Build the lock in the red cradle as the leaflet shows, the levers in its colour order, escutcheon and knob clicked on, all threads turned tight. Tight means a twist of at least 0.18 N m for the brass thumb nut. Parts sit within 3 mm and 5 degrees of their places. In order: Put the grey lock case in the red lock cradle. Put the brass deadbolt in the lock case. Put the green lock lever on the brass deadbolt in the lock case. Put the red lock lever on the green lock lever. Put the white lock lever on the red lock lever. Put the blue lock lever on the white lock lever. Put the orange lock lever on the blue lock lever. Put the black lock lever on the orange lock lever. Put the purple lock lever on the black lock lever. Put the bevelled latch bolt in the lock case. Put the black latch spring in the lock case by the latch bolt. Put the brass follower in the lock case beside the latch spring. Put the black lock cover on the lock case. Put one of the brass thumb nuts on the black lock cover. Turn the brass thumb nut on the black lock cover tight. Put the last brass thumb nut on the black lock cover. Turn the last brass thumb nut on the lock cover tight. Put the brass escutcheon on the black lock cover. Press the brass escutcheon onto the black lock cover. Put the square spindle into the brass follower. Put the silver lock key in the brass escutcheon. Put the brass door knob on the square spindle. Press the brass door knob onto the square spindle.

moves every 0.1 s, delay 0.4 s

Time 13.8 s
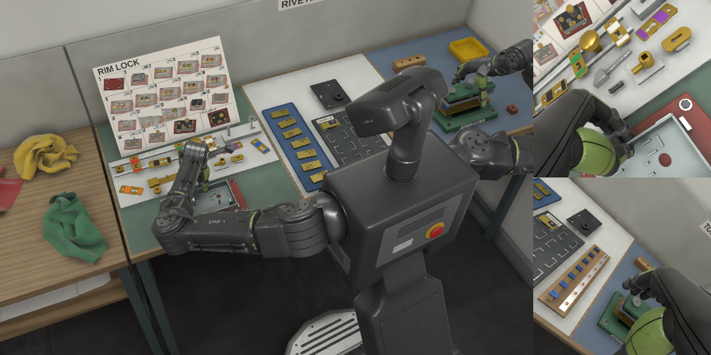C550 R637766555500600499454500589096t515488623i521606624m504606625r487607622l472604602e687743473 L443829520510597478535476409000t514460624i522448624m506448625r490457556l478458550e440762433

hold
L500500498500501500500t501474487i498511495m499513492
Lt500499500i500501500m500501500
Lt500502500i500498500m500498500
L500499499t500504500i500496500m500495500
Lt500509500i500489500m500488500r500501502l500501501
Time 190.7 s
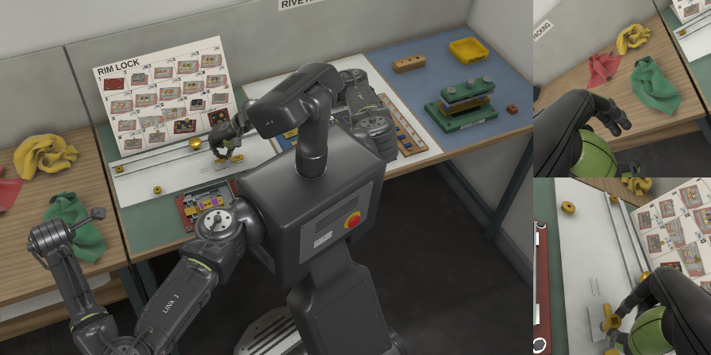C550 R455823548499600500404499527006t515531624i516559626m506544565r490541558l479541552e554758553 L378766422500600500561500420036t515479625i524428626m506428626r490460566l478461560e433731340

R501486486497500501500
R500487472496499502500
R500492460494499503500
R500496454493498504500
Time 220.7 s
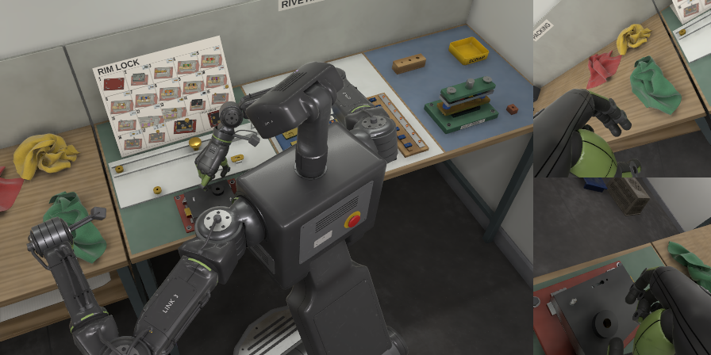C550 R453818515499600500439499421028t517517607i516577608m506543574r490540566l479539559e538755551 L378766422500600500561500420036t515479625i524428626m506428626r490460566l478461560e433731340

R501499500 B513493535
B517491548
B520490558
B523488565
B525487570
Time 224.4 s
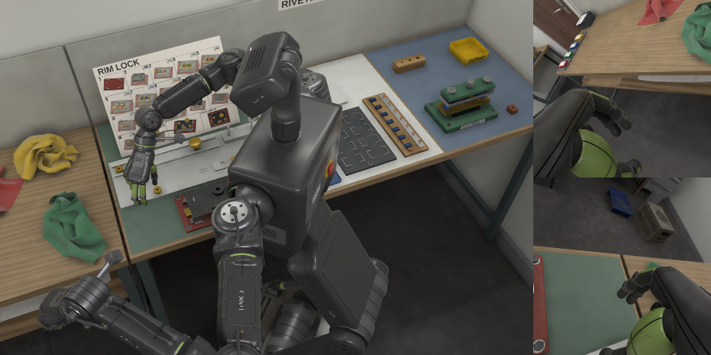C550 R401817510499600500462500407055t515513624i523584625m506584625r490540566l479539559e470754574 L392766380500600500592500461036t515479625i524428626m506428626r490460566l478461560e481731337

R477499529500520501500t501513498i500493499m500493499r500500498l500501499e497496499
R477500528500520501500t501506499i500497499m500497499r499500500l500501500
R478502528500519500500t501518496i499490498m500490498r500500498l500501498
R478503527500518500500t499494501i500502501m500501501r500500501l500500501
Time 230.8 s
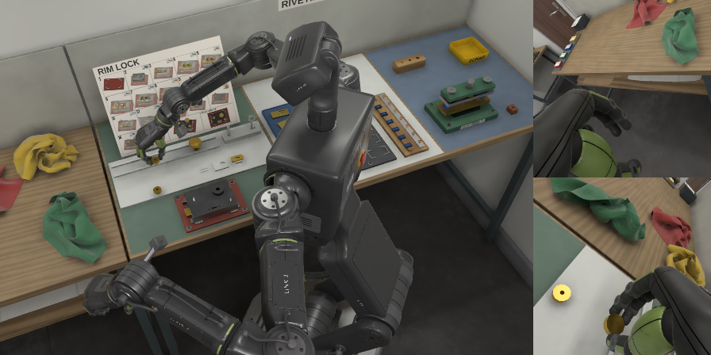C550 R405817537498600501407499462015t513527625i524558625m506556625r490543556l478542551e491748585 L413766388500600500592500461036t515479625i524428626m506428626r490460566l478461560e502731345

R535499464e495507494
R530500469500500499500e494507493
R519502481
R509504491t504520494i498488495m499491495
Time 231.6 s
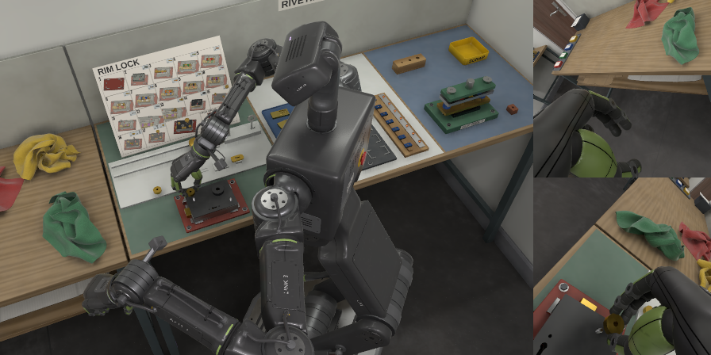C550 R434818506500600501407500463015t513527625i523558626m507556626r490543555l478542551e492755583 L412766388500600500592500461036t515479625i524428626m506428626r490460566l478461560e501730345

hold
R501501501
R502503502
R502504502
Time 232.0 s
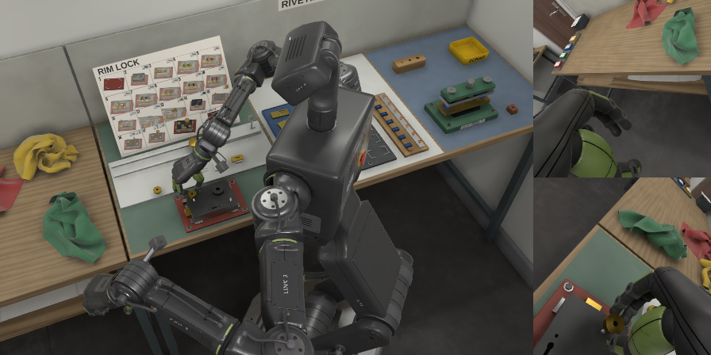C550 R435818506500600500407500463016t514526625i524559626m506555625r490543555l478542551e492755583 L412766388500600500592500461036t515479625i524428626m506428626r490460566l478461560e501730345

R502503502499500500500
hold
hold
hold
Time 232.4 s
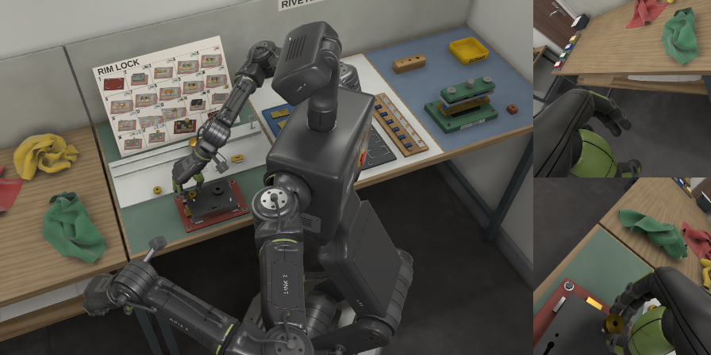C550 R435819506500600500407500463016t514526625i524559626m507556625r490543555l478542551e492756584 L412766388500600500592500461036t515479625i524428626m506428626r490460566l478461560e501730345

R501500500
R501501500
R502501501
R502501501
R501501501
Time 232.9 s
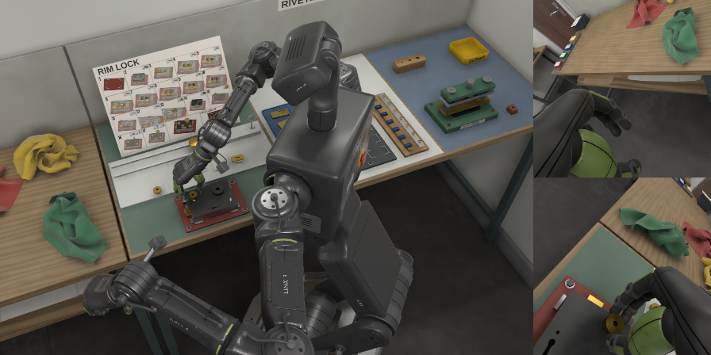C550 R435820507500600500407500463016t514526625i524559626m507556625r490543555l478542551e493757584 L412766388500600500592500461036t515479625i524428626m506428626r490460566l478461560e501730345

hold
R501500500
hold
R501500500
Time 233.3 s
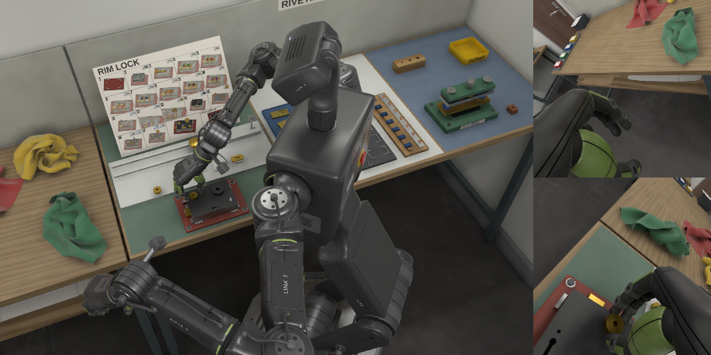C550 R435821507500600500407500463016t514526625i524559626m507556625r490543555l478542551e493757584 L412766388500600500592500461036t515479625i524428626m506428626r490460566l478461560e501730345

hold
R501500500
R501501500
R502502501
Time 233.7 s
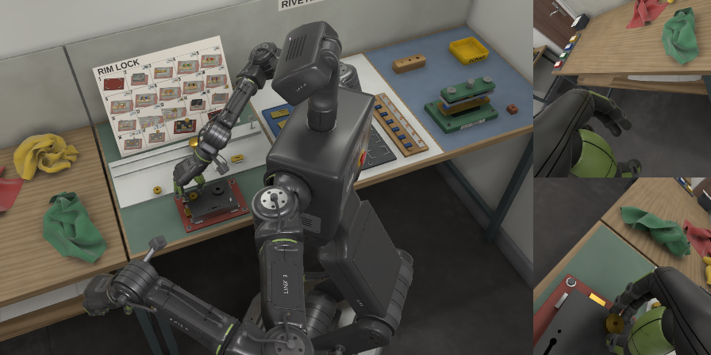C550 R435822507500600500407500463016t514526625i524559626m507556625r490543555l478542551e493757584 L412766388500600500592500461036t515479625i524428626m506428626r490460566l478461560e501730345

R502501500
R502500500
hold
Rt504520495i498488496m499492497
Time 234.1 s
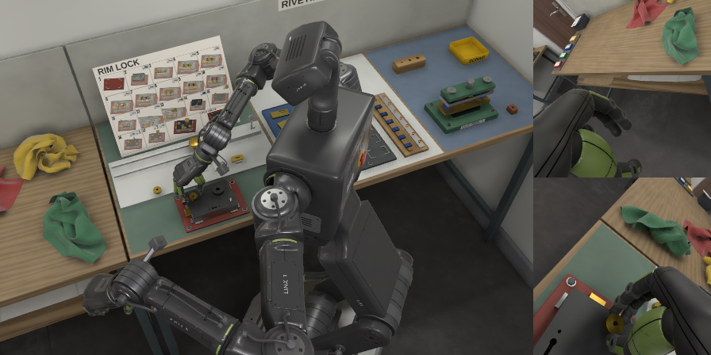C550 R435822507500600500407500463016t514526625i524558626m507556625r490543555l478542551e493758583 L412766388500600500592500461036t515479625i524428626m506428626r490460566l478461560e501730345

Rt504522494i498487495m499491496
R502500500500504500500t504524493i497486495
R502501501500523499500e495514490
R502501502500543499500
R502500502501554500500e482530467
R502500502501556501500
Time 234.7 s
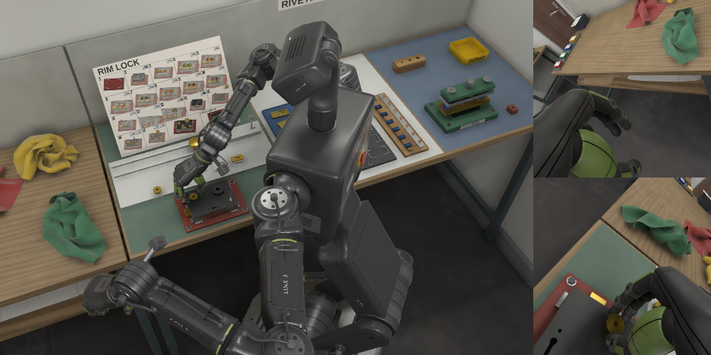C550 R435823507500600500407500463015t514526625i525558626m506555625r490543555l478542551e493758584 L412766388500600500592500461036t515479625i524428626m506428626r490460566l478461560e501730345

R502500502501556501500
R503500501500552500500e484525455
R502500501501533500500
R501500500501512500500
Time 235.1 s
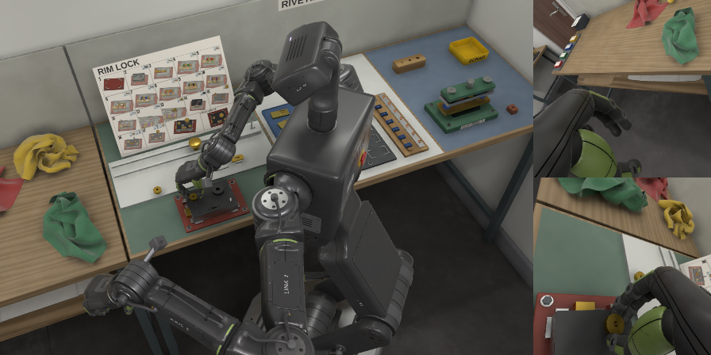C550 R435823507501600500403501526015t513526625i524558626m506555625r490543555l478542551e489767575 L413766388500600500592500461036t515479625i524428626m506428626r490460566l478461560e501731345

hold
hold
R500500501500501500500t503513497i499493497m500496498
R500500500t499500500i500499500m500500501
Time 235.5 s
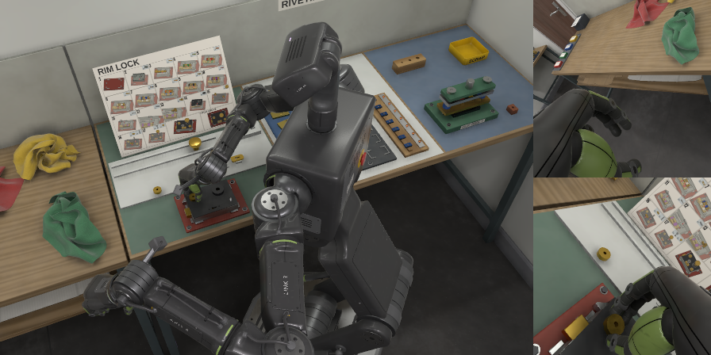C550 R436823508500600500435500576015t513526625i523558626m506555625r490543555l478542551e484777559 L412766388500600500592500461036t515479625i524428626m506428626r490460566l478461560e501731345

R501500499t500498500i500502500m500502500
R501499498t500496500i499504500m500504500
R502499497t501491499i500513499m500515499r500499502l500499501
R502498497t502494500i500514499m500516499r500496503l501497503
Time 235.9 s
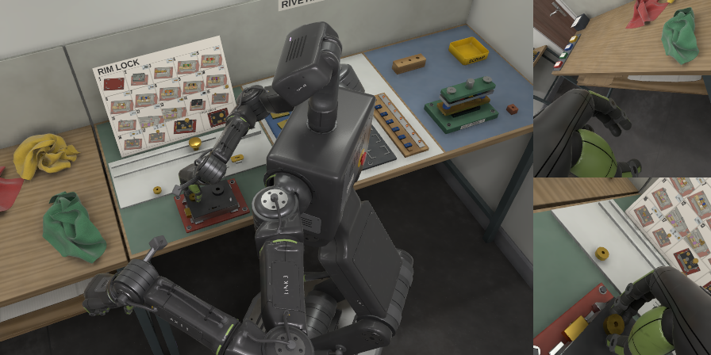C550 R436823508500600500436500577017t513525625i524558626m506556625r490543555l478542551e484777559 L413766388500600500592500461036t515479625i524428626m506428626r490460566l478461560e501731345

R502498498t502500500i500510500m500513499r500499505l500499504
Rt501504500i500502500m500504500r500499504l500499503
Rm500499500r500500507l501500506
hold
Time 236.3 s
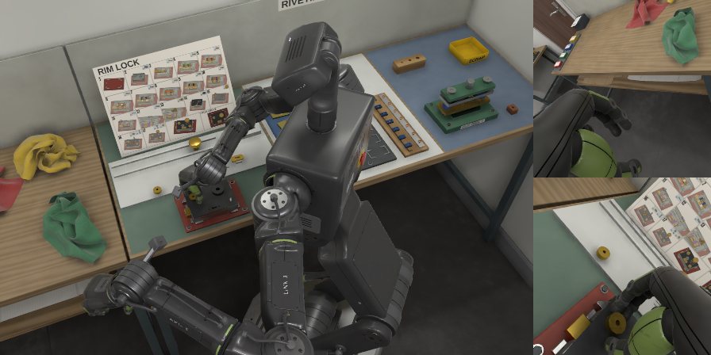C550 R436823506501600500436500577036t513518624i524569625m506568625r490542557l478541552e483778558 L412766388500600500592500461036t515479625i524428626m506428626r490460566l478461560e501731345

R501499501500496500500t500501500m500498500
R501499501500478500500
R501499501500458500500e510479537
R502499502500449500500 L502498501
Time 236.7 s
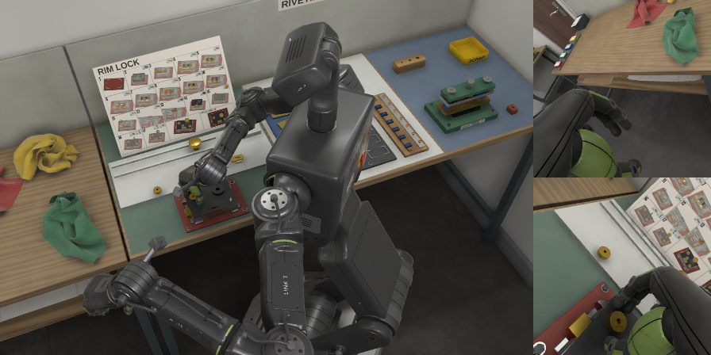C550 R437822506500600500436500577035t515522624i524572625m506572625r490540563l479539557e483778558 L412766388500600500592500461036t515479625i524428626m506428626r490460566l478461560e501731345

R503499502499448500500e519472542
R503499501499448500500
R502498501500448500500e516468531
R502499500500450500500
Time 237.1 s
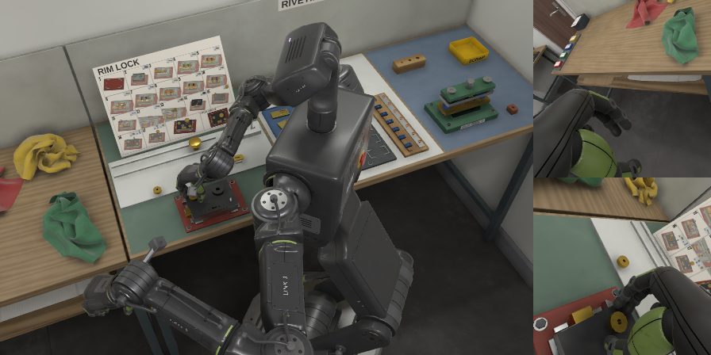C550 R436822506501600501410500543034t515522624i524571625m506571625r490540566l479539559e485773566 L412766388500600500592500461036t515479625i524428626m506428626r490460566l478461560e501731345

R501499501499453499500
R501498502498461500500e491457505
R500497502498470501500
R500498502499474500500
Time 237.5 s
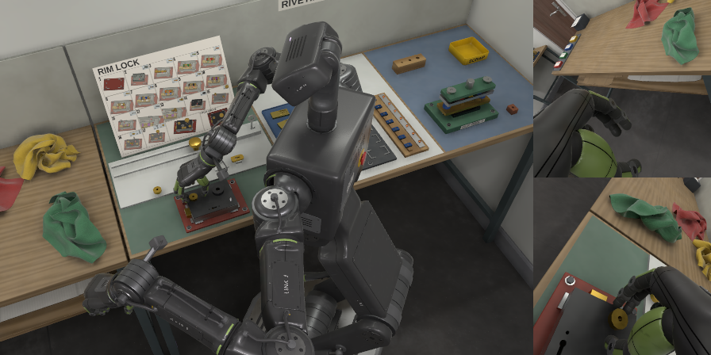C550 R437823507501600501409501459034t515522624i524571625m506571625r490540566l479539559e493757584 L413766388500600500592500461036t515479625i524428626m506428626r490460566l478461560e501731345

R500499502500475500500
R499499502500475500500e496503496
R500499501500474500500e503527499
R502499501500472500500e503533497
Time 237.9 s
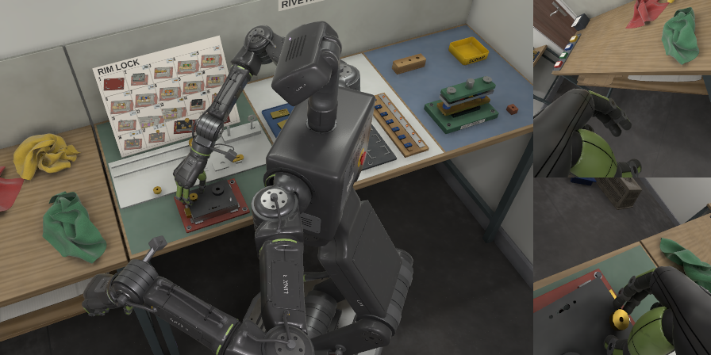C550 R437823507501600500441500419034t515522624i524571625m506571625r490540566l479539559e489741584 L412766388500600500592500461036t515479625i524428626m506428626r490460566l478461560e501731345

R502499501500471500500e500533492
R500499500500463500500e492530483
R500500501500454500500
R500499500500449500500
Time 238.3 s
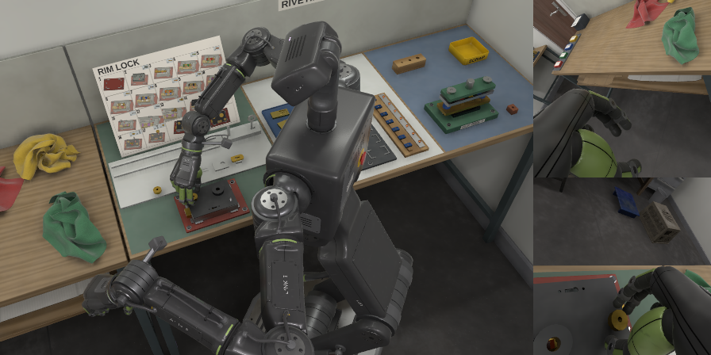C550 R437823507501600500476501403034t515522624i524571625m506571625r490540566l479539559e488748583 L413766388500600500592500461036t515479625i524428626m506428626r490460566l478461560e501731345

R500498500500448500500e468498460
R500499501501447500500
R500499502501447501500
R501499501501447500500e476492456
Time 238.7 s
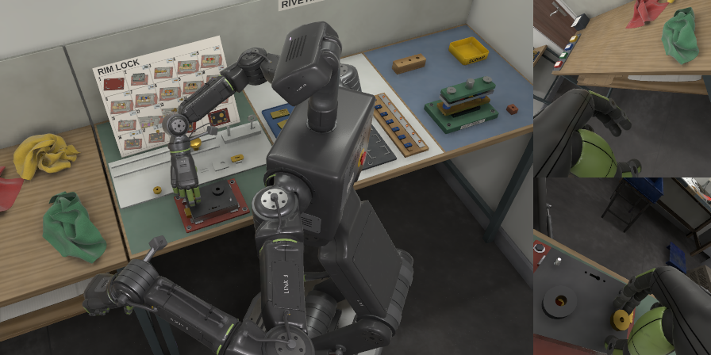C550 R437823507501600500530500405034t515522624i524571625m506571625r490540566l479539559e484756576 L412766388500600500592500461036t515479625i524428626m506428626r490460566l478461560e501731345

R500499501501447500500e481496458
R499499501501447501500
R500500500501448501500t500503500i500497500m500497500
R500499501501448501500t500505500i500495500m500496500e494498480
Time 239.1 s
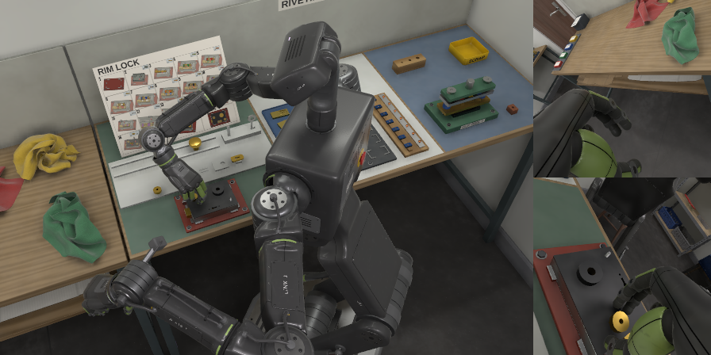C550 R436822507500600499589499455034t515522624i524571625m506571625r490540566l479539559e472756558 L412766388500600500592500461036t515479625i524428626m506428626r490460566l478461560e502730345

R501499501501449500500m500496500
R502500500501466500500t500505500i500495500m500496500
R501501500501487501500t500504500i500495500m500496500e498494496
Rt500499500i500495500m500496500
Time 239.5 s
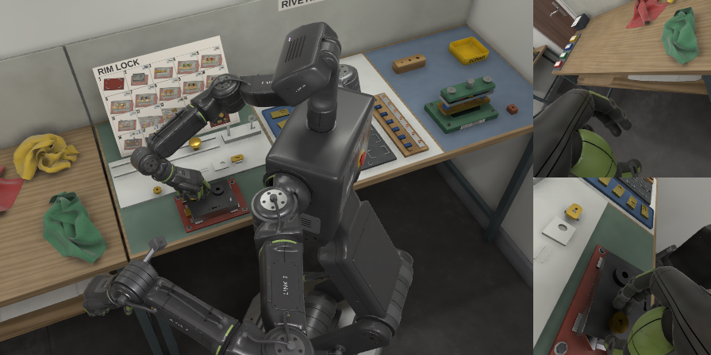C550 R436822507500600499591500541029t515525624i524569625m506569625r490540566l479539559e466754542 L412766387500600500592500461036t515479625i524428626m506428626r490460566l478461560e502731345

R501500501500501500500t500499500i500495500m500496500
R501500501500519500500i500495500m500501500
R501500501500541500500i500495500m500501500
R501500501499551500500t501507499i499497499m500496499e506510511
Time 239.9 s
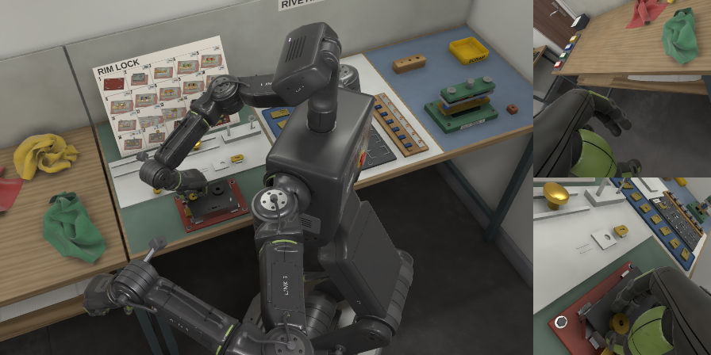C550 R436823507500600500574500567021t515528625i524563625m506565625r490540566l479539559e465752540 L412766388500600500592500461036t515479625i524428626m506428626r490460566l478461560e501731345

R502500501499554501500t501515496i499495497m500491497r500500498l500500498
R502499501500554501500t502522493i498492496m499487495r500500497
R502499500500554501500i498491497l500500497e516509534
R501499500499554501500i498491497m499486495r500500497
